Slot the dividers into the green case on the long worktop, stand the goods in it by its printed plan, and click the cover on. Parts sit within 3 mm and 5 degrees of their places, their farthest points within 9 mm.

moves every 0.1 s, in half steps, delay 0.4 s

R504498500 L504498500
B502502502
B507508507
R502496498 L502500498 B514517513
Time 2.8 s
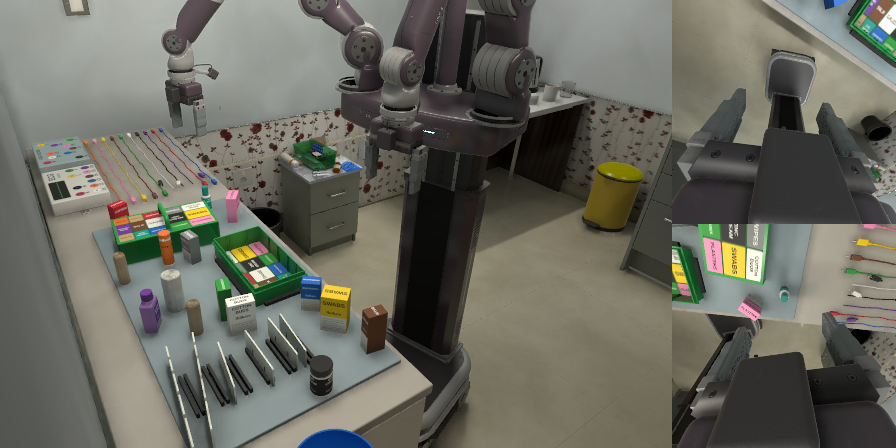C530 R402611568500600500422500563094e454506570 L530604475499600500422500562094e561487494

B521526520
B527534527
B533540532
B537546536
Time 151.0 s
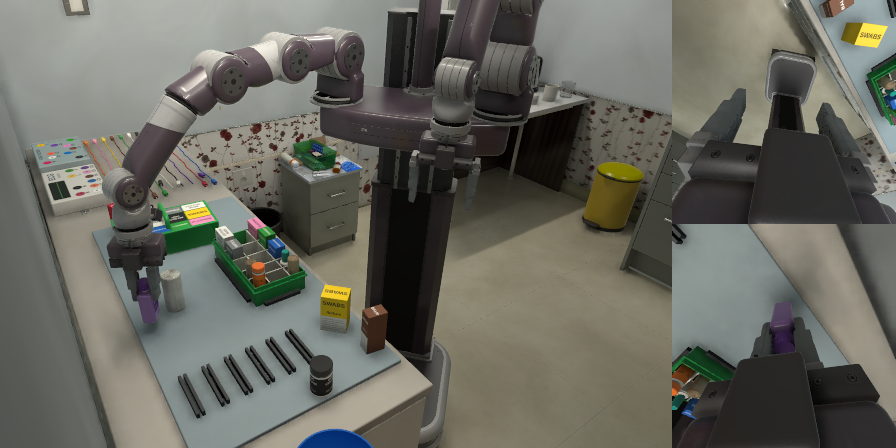C530 R407651442501600493400500491027e446553485 L551604455500600499404500528094e572487485

R614482560504560502500
R622498563502566498500
R626504563498570496500
R626506563496570496500
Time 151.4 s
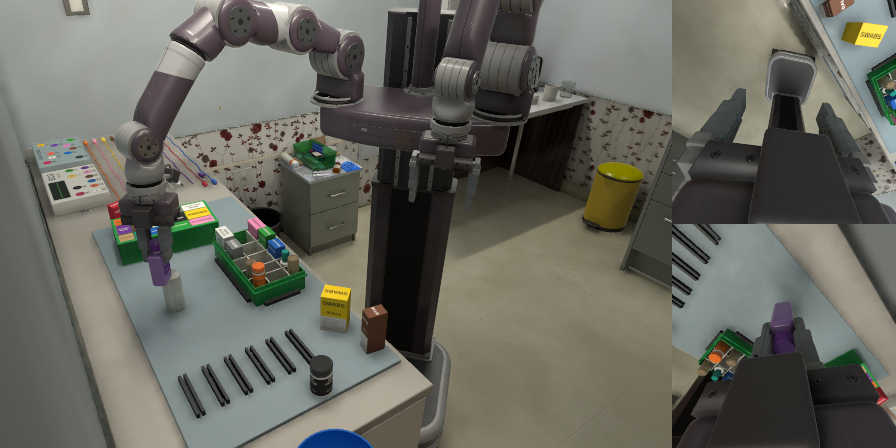C530 R418632447499600494400499507027e451528486 L551604455500600499404500528094e572487485

R620506562498566498500
R608504558500556500500
R597504549500546500500
R577504539500532500500
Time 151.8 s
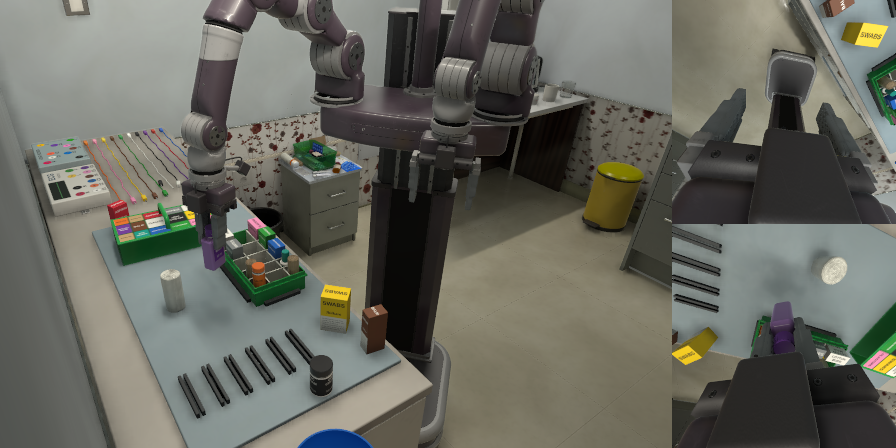C530 R442632459496600495414499552027e462513488 L551604455500600499404500528094e572487485

R556504530500520500500
R531502520500510498500
hold
hold
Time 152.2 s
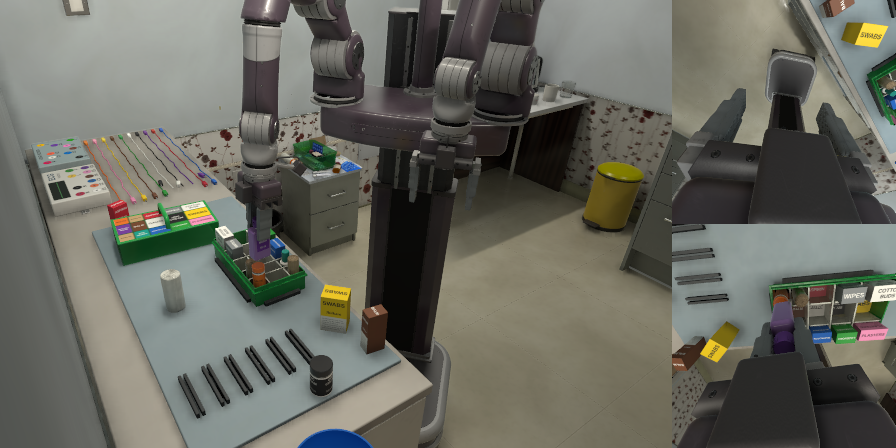C530 R463633470494600496439500580027e474508488 L551604455500600499404500528094e572487485

hold
hold
R504500502
R504514500
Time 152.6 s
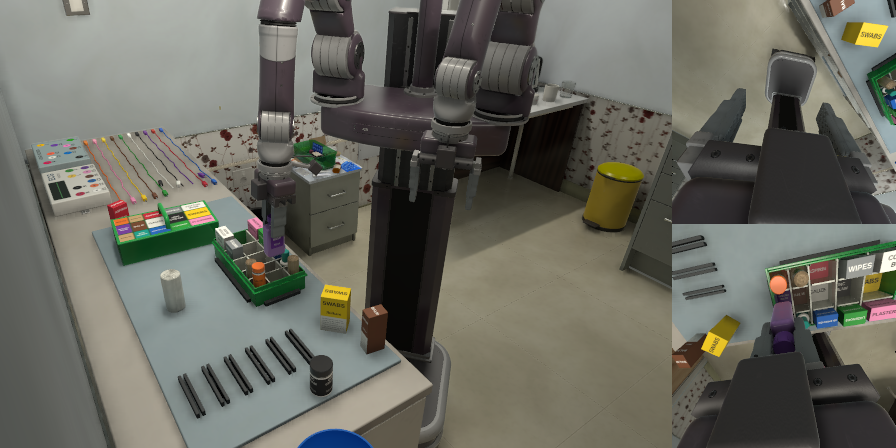C530 R469633473494600496445500583027e480508491 L551604455500600499404500528094e572487485

R504530500
R502546500
R502554500
R502546502
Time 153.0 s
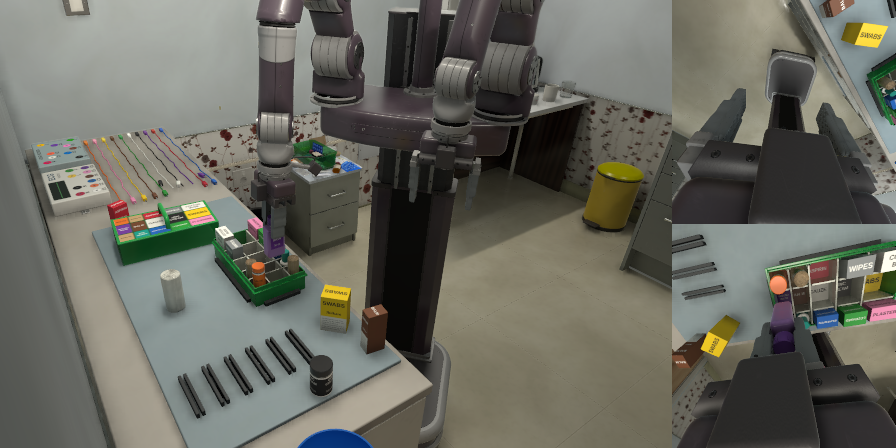C530 R469634472495600496445500583027e480508491 L551604455500600499404500528094e572487485

R502534502
R500526502
R500530502
R500540502
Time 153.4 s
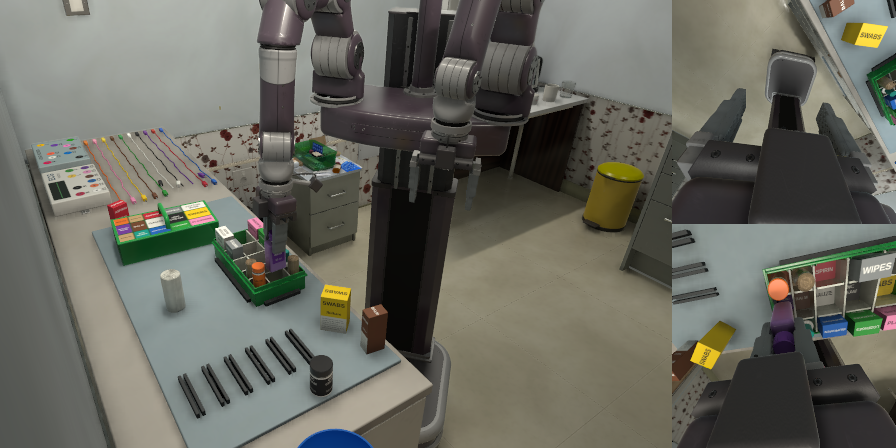C530 R469644472495600496445500583027e479517489 L551604455500600499404500528094e572487485

R502550502
R502542500
R502530502
R502514502
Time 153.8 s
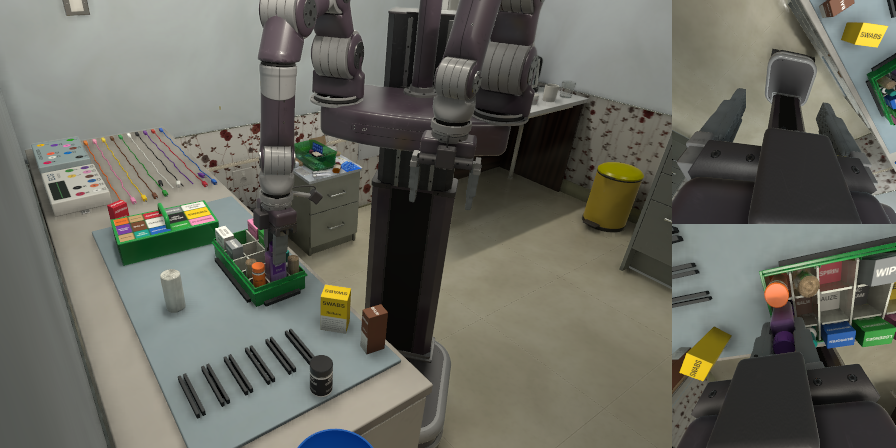C530 R469651473495600496445500583027e479524489 L551604455500600499404500528094e572487485

hold
hold
hold
R500500500500500502523
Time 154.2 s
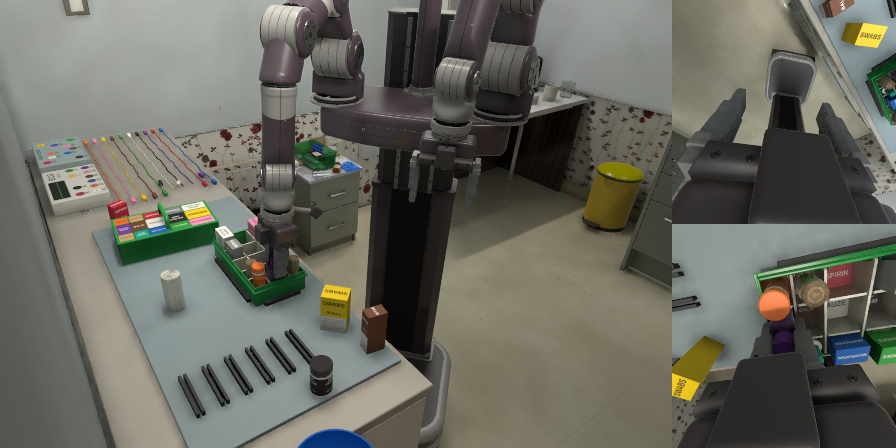C530 R469660473495600496445500583027e479533489 L551604455500600499404500528094e572487485

hold
hold
hold
R500496502
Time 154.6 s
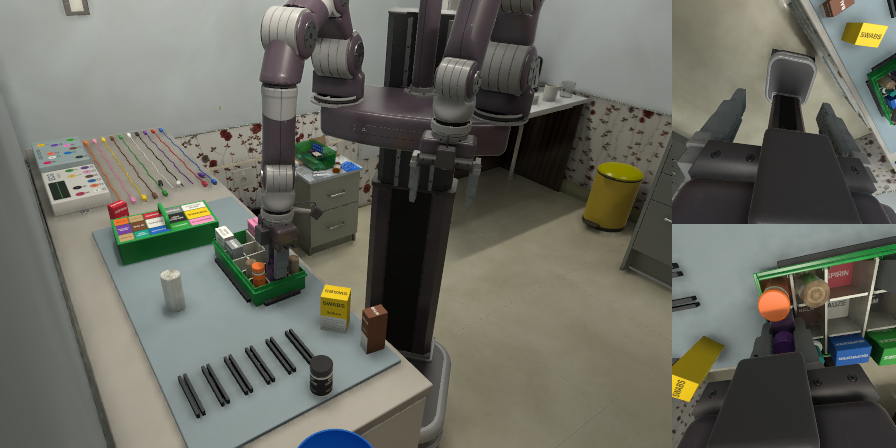C530 R469660473495600496445500583030e479534489 L551604455500600499404500528094e572487485

R500494502
R502488502
R502470502
R502450500
R504422496
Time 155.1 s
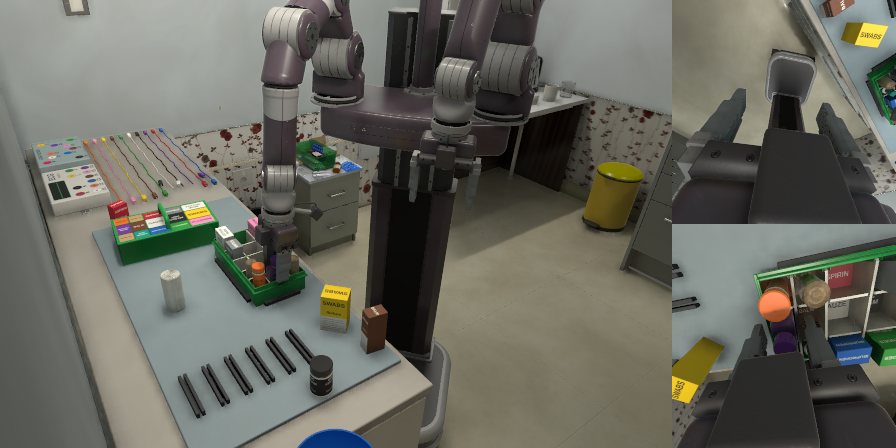C530 R469660473494600496445500583050e480534490 L551604455500600499404500528094e572487485

R509408489500500498500
R519428461498500496500
R531464428498500496500
R543496397500500494500
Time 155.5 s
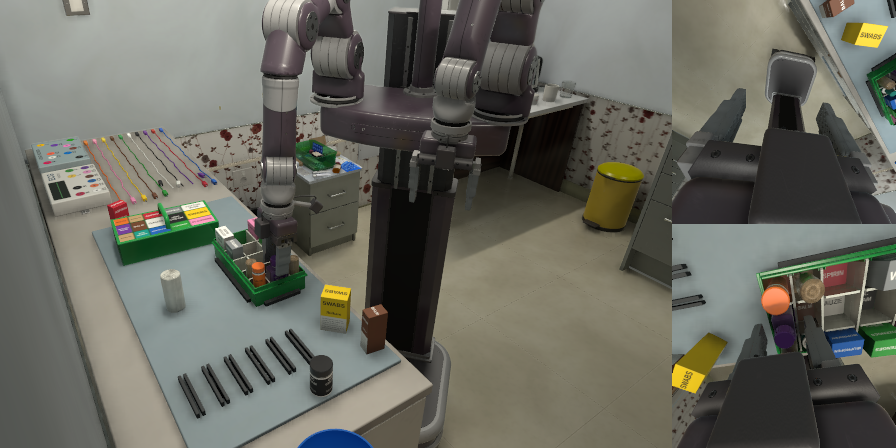C530 R469654472494600496445500583050e480529490 L551604455500600499404500528094e572487485

R554514379501500492500e533528424 Le500500502
R559522374
R557522374
R555522371500500498500
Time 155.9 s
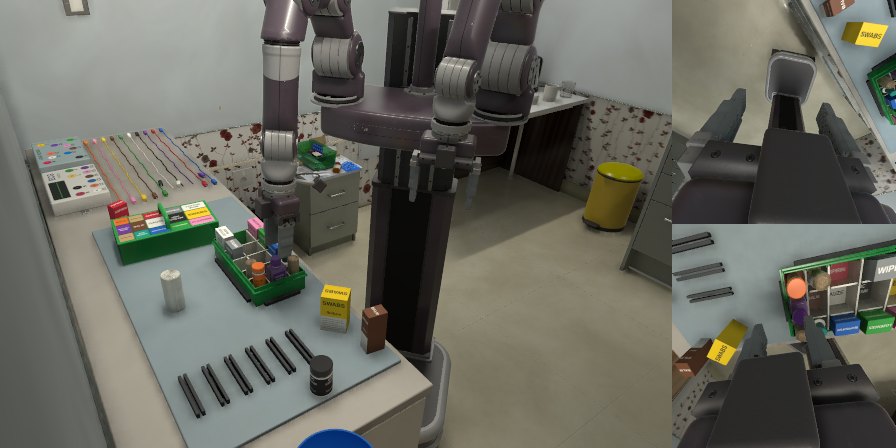C530 R472640464495600495445502583050e482515484 L551604455500600499404500528094e572487485

R553520371500500500500
R551522373500500504500
R549520377497500508500
R539516404497502508500
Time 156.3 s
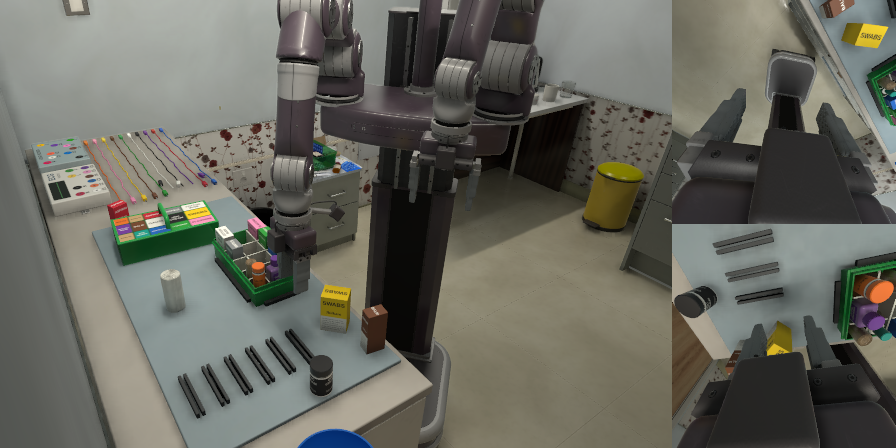C530 R482644438498600496445502583050e490523471 L551604455500600499404500528094e572487485

R526510438
R512504469
hold
hold
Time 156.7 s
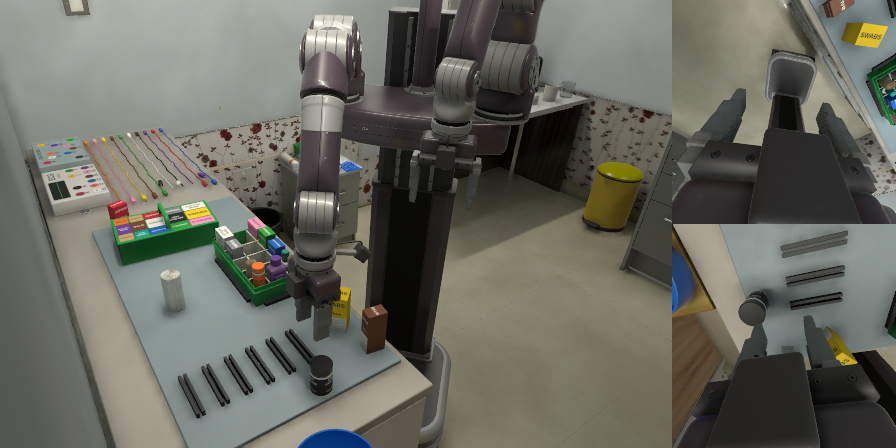C530 R492649412496600497445500583050e498543463 L552604455500600499404500528094e572487485

hold
hold
hold
hold
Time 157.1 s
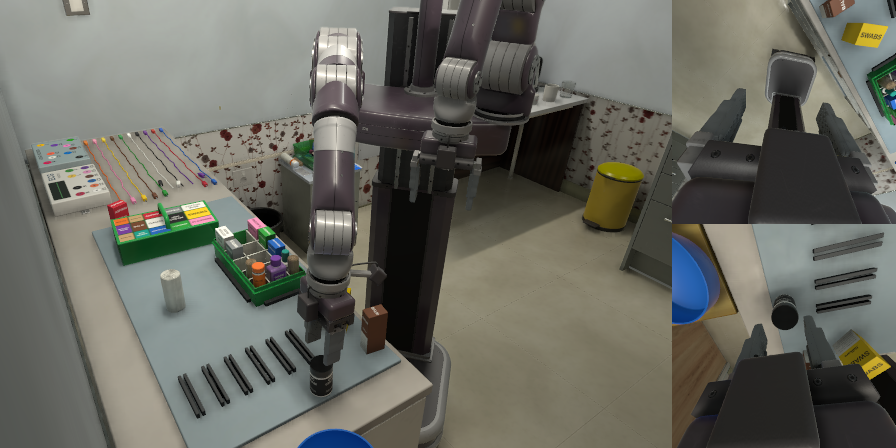C530 R495650403494600497446499584050e501553462 L552604455500600499404500528094e572487485

R498500502
hold
hold
hold
R502520504 Le504506506
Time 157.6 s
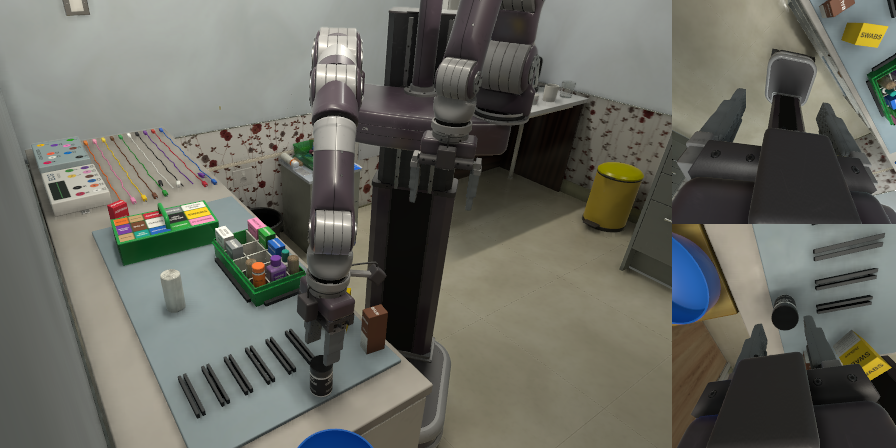C530 R495650403494600496446500584050e501553462 L552604455500600499404500528094e572487485

R500542504500498500500
R500552506
R500542502
R500528504
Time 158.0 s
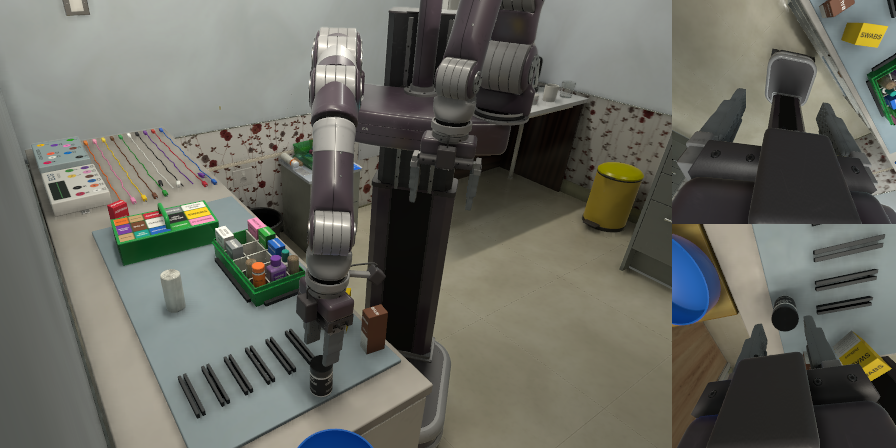C530 R495651403494600496446500584050e501554462 L552604455500600499404500528094e572487485

R500510502
hold
hold
R500496502500500500497
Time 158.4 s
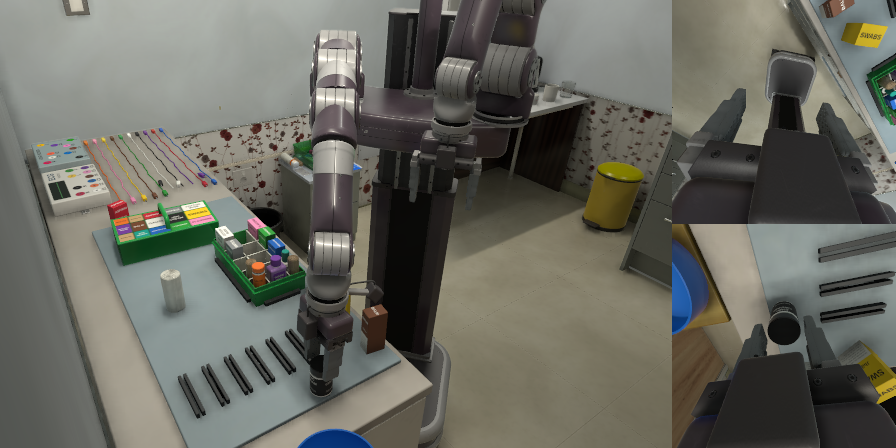C530 R495661403494600497445499583050e501564463 L552604455500600499404500528094e573488486

R500496502500500500496
R500498502500500500497
hold
R502498504498500500497
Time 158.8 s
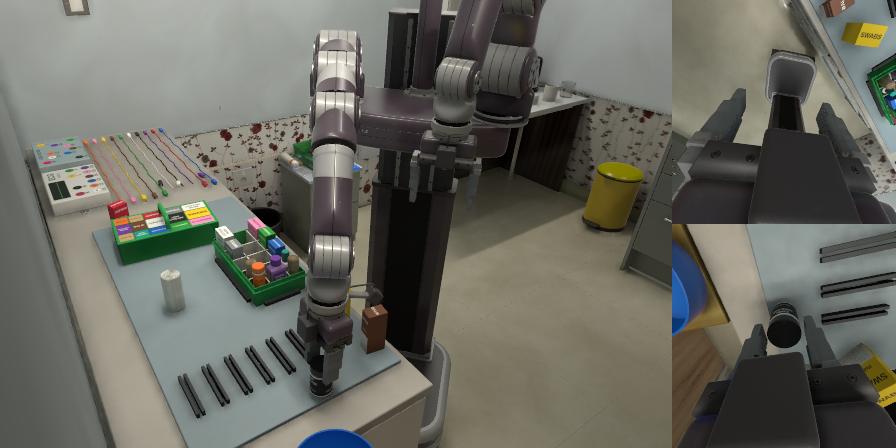C530 R495662403494600496445500583050e501565463 L552604455500600499404500528094e573488486

hold
R500498504500500500497
hold
R500498502
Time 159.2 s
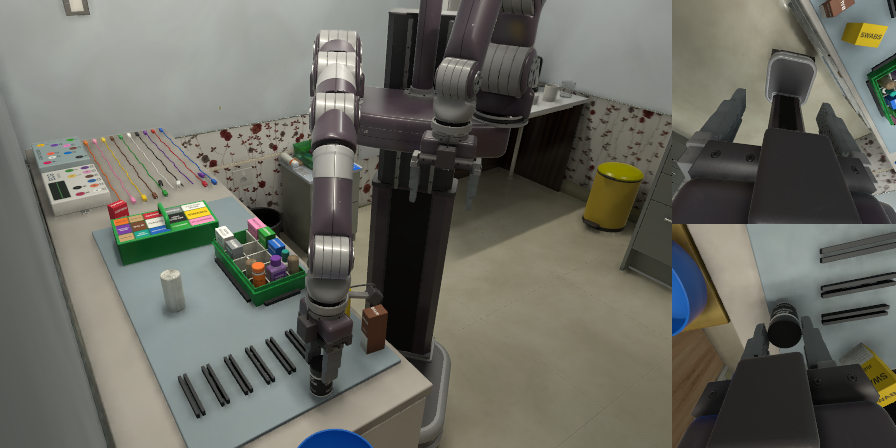C530 R495662403494600497445500583041e501566463 L552604455500600499404500528094e573488486

hold
R500496502
R500494502
R500488502
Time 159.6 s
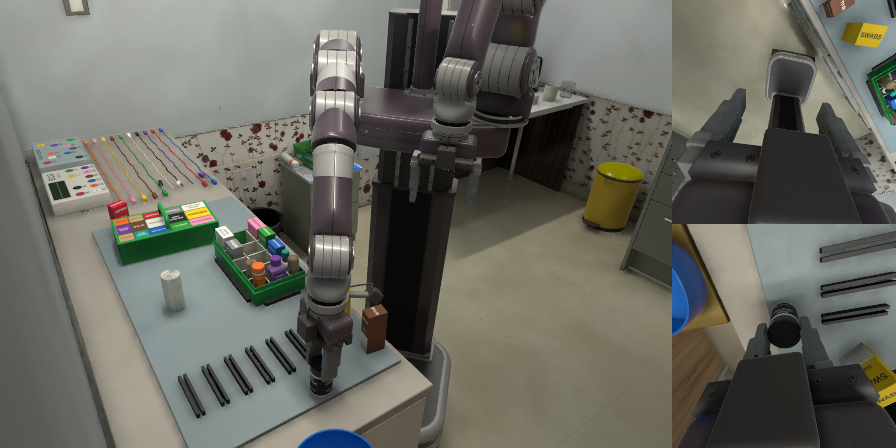C530 R495662403494600496445500583040e501565463 L552604455500600499404500528094e573488486

R500472502
R500454504
R497422510
R490400523
R479400547
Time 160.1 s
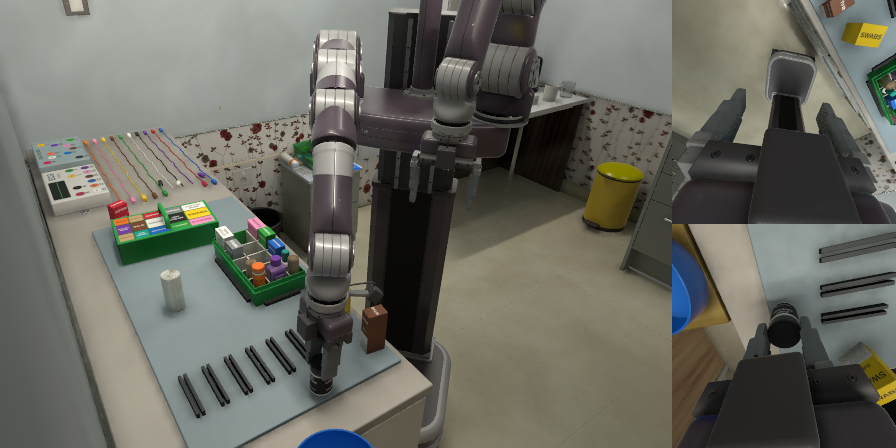C530 R495660403494600496445500583040e501564463 L552604455500600499404500528094e573488486

R467420576502500498500
R455450601502500494500
R448472615501500492500
R446486619
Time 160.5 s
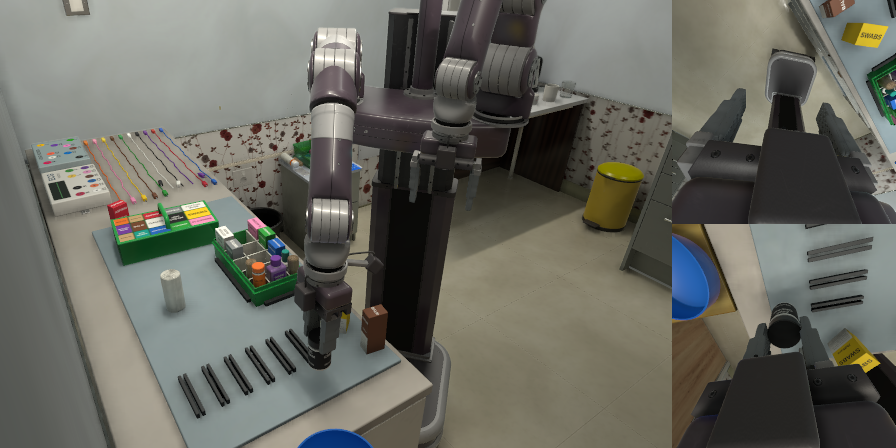C530 R494644406494600495445501583040e501547463 L552604455500600500404500528094e573488486

R446490619500500496500
R446492621
R444492620
R444492620500500502500
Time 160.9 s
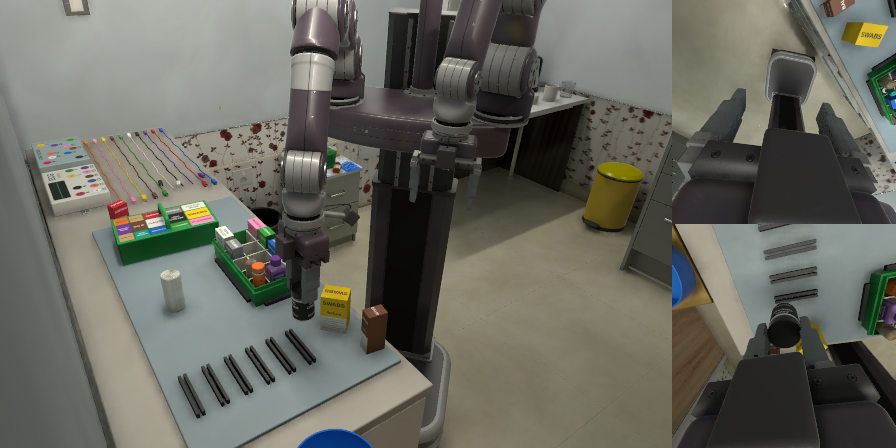C530 R485635426498600495445503583040e494524470 L552604455500600500404500528094e573488486

R444492620500502504500
R443492622
R446492621502500504500
R444492620e437480546 Le500500502
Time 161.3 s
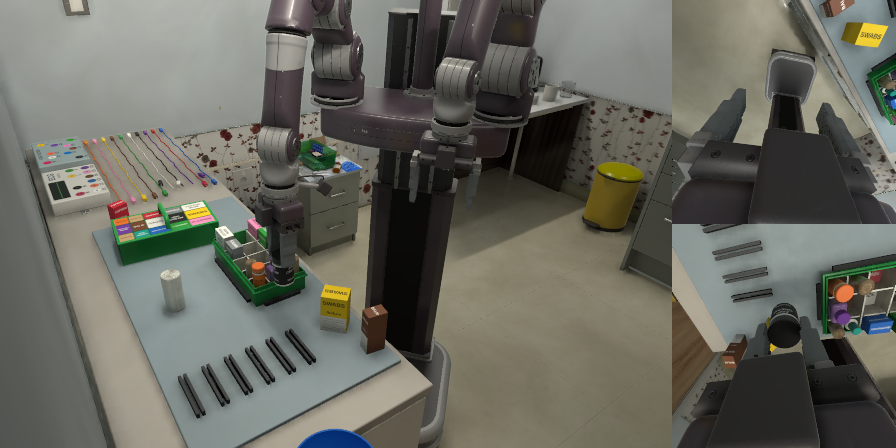C530 R474633450499600494445505583040e485512480 L552604455500600500404500528094e573488486

R444496620504500504500e431484547 Le500502502
R446504617
R451512605504500502500
R467522574504500502500
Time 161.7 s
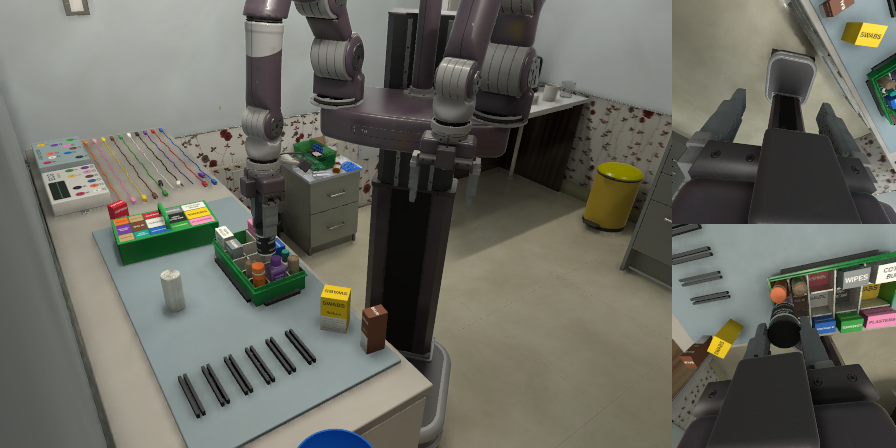C530 R463632475496600493445503583040e475506490 L551604455500600500404500528094e573488486

R481526541
R495518518
hold
hold
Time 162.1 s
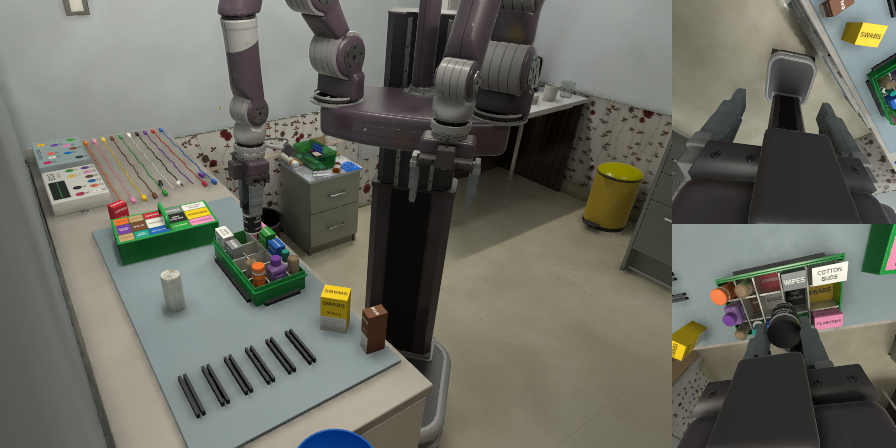C530 R452633497495600495445502583040e461505501 L551604455500600499404500528094e573488486

hold
hold
hold
R500520500
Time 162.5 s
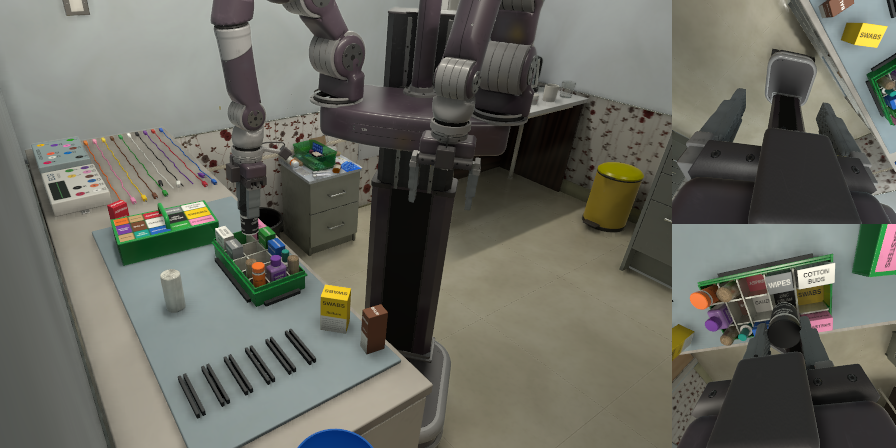C530 R451636500495600496445501583040e456509503 L551604455500600499404500528094e573488486

R502540500
R502548502
R502544502
R502538502
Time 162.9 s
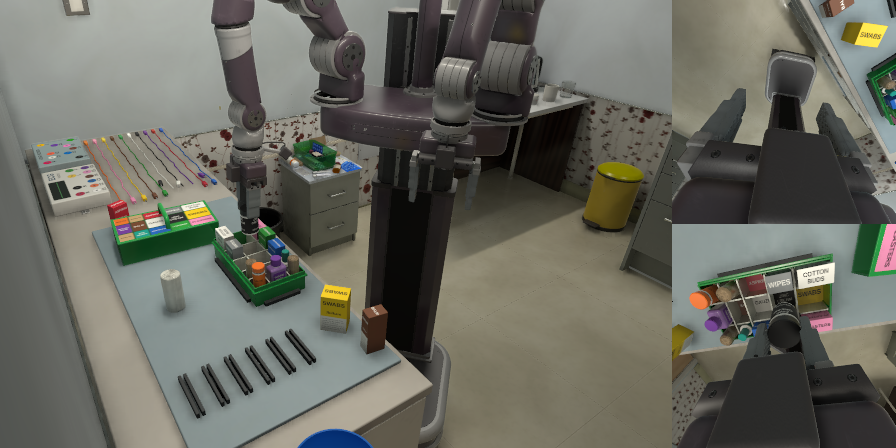C530 R451636500495600496445500583040e456509503 L551604455500600499404500528094e573488486

R504536502
R504542502
R502550500
R502548500
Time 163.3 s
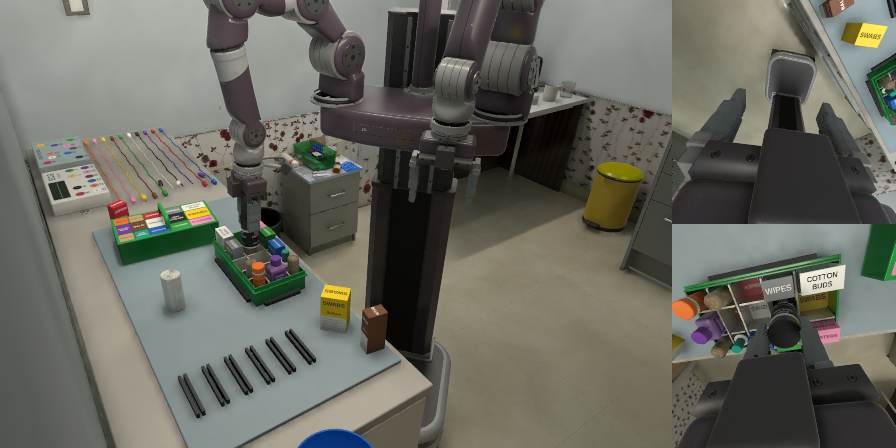C530 R451647500495600496445500583040e452518500 L551604455500600499404500528094e573488486

R502538502
R502518502
R502504502
hold
